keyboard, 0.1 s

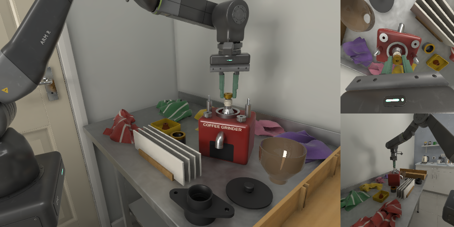R 169 187 644, 0 100 1, -98 0 22, 26. Base. Camera 396, -2 35 94, 100 7 0

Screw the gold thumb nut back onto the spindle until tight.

> w1 e2 z15
